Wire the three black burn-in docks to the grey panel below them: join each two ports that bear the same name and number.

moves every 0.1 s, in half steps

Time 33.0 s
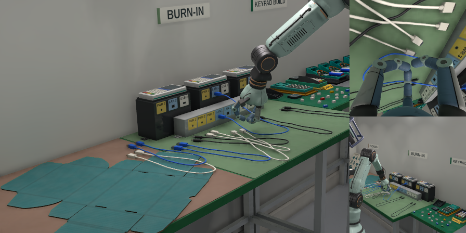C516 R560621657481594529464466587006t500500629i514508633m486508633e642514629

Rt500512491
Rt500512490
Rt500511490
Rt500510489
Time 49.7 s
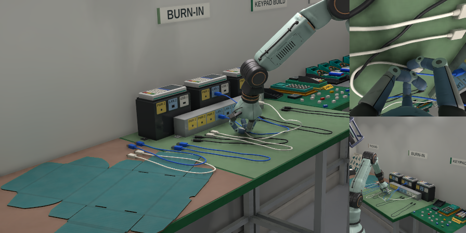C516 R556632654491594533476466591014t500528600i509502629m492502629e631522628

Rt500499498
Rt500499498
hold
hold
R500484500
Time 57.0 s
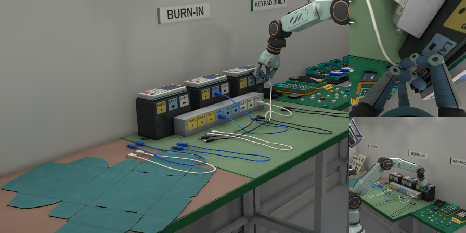C516 R590607753474593527434462565021t500526601i509489623m492489623e649529665

R494502504t500499498i496508502m503506502
R497502501t500501495i497506501
R501500498500500500500t500503495
R503500495
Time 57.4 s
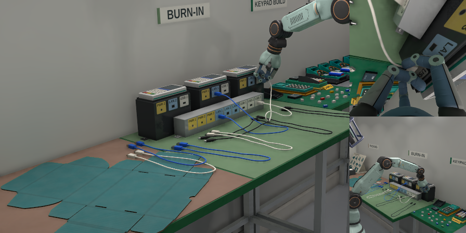C516 R591607752473593527434462565018t500526598i509491625m491491625e650527664

R506500492
R507500490t500501503
R510500489i496502499m504501499
R507500490t500499500m504501499
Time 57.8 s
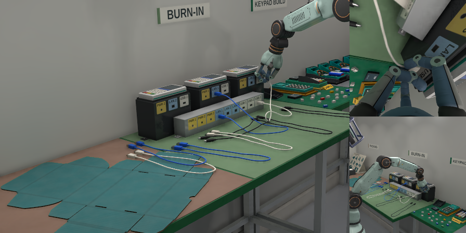C516 R592607751473593527434462565015t500527600i509496627m491496627e651526662

Rt500499498i497501498
Ri496501498m504501498
Ri496502499
Rt500499503i497504502m503503501
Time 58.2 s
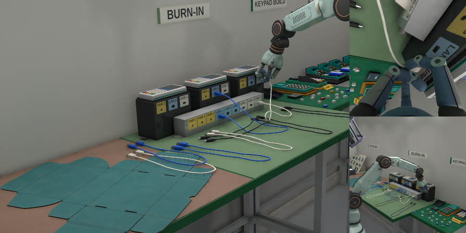C516 R593607750474593527434462565013t500526598i508498628m491498628e651525662

R502492496t500476527i507511506m494510505
R504480495t500460532i508512505m493512505
R501464479t500464526i508511504m492511504
R495454454t500478511i503503501m495508502
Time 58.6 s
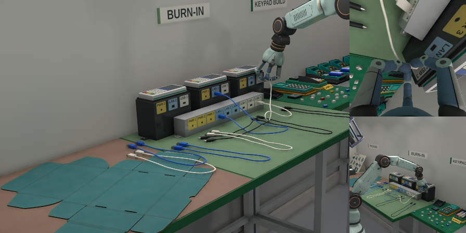C516 R593603748474593527435462566012t500492629i515510633m485509633e653523659

R486462427501500498500i500499500m500501500
R475480408502500496500i498497499m502497499
R468498399500500496500m503496499
R465506397
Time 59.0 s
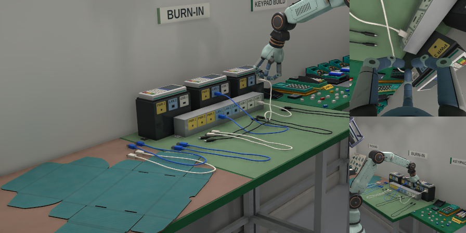C516 R589598729475593528434463565018t500484632i514508633m485509633e655515647

R466510400499500497500m501499499
R466512400
R466518400499500497500
R468526405500500496500
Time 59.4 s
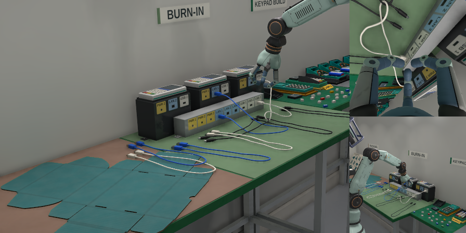C516 R581601708477593528433464565016t500484632i514508633m486508632e657511638

R471544417
R476564433499498497500
R487570458
R494564480
